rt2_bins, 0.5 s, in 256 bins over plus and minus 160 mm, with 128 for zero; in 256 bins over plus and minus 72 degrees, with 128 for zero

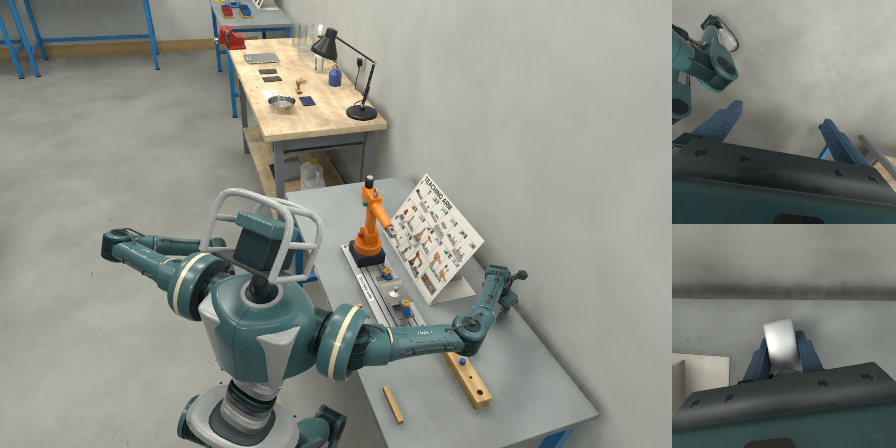R 603 -577 801, 36 -25 -90, -57 -82 0, 34. L 300 344 723, 0 0 -100, 71 70 0, 110. Base. Camera -602 -427 1956, 73 29 -62, 40 -92 5

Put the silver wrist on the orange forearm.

0 68 197 152 128 128 128 255 128 128 128 128 128 128 0 128 128 128
